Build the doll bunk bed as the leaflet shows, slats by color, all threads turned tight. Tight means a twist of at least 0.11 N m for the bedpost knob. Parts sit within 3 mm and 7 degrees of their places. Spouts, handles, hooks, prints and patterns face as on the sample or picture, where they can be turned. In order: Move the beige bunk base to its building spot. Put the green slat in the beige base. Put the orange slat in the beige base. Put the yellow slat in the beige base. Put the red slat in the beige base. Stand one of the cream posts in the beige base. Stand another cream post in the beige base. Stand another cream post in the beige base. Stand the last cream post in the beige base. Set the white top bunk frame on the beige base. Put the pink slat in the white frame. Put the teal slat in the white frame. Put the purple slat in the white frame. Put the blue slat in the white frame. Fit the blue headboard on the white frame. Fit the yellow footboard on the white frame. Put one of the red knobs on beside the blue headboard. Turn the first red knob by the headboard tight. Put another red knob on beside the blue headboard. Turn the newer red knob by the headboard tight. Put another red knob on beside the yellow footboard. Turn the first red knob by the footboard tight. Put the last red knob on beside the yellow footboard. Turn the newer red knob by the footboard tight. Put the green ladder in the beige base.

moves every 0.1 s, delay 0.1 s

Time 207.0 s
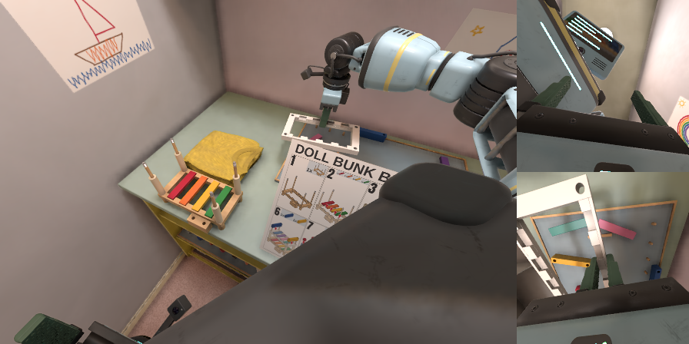C549 R541600389500600501532499595015e590541330 L459556248518402509407486534110e454620166 E470550

R439486488500502500500
R440486484500503500500e466491512
R441486481499503500500
R443486477499502500500
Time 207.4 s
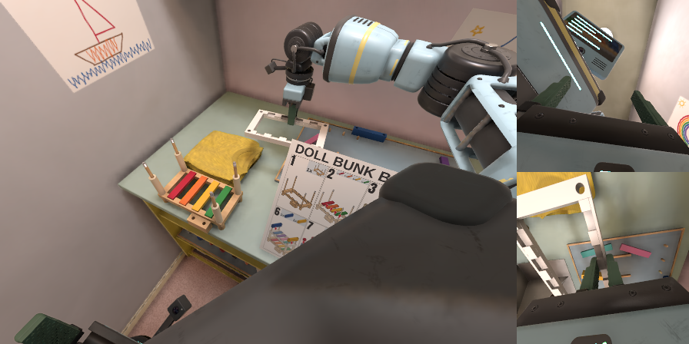C549 R514594383500600501536499593015e575538335 L459556248518402509407486534110e454620166 E470550

R444487474500502500500
R445486471500503501500
R446486469500503501500
R447487468500502500500
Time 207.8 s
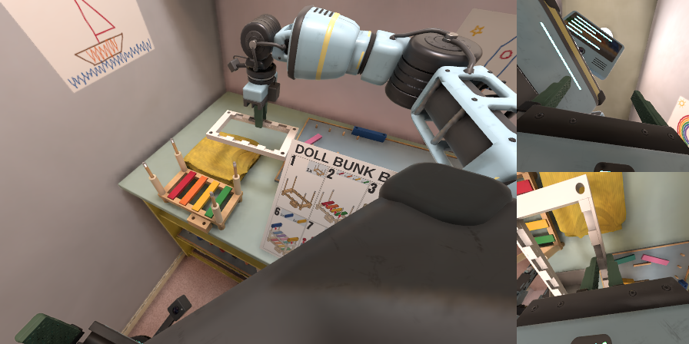C549 R490588371500600501540499592015e560536337 L459556248518402509407486534110e454620166 E470550

R448487467500502500500e460490500
R447487467500502500500e458489497
R448488468500502500500
R455498471499502500500
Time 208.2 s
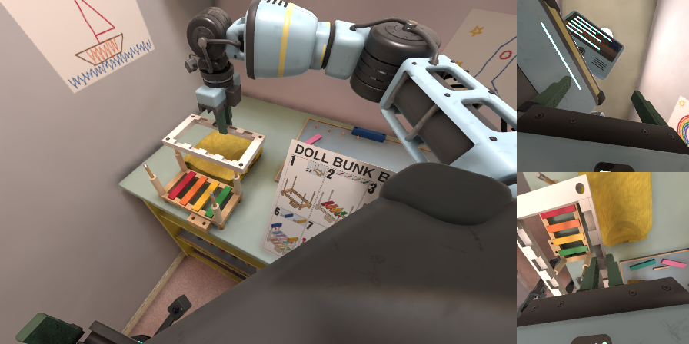C549 R468583357500600501542499591015e542532336 L459556248518402509407486534110e454620166 E470550

R464509477499502501500
R479518487500501501500
R492520495
R499513499
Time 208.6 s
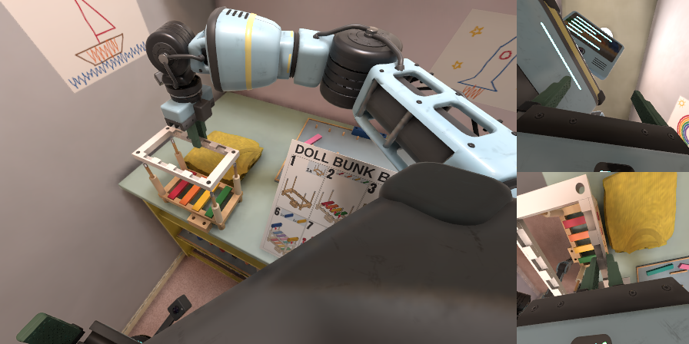C549 R457589350500600501544499590015e533535335 L459556248518402509407486534110e454620166 E470550

R500505500
hold
hold
hold
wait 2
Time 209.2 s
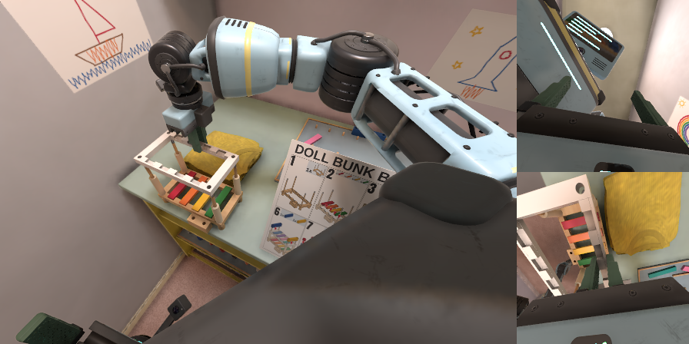C549 R457591350500600501544499590015e533536335 L459556248518402509407486534110e454620166 E470550

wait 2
R500501500
R500503500
R500504500
R500505500
R500505500
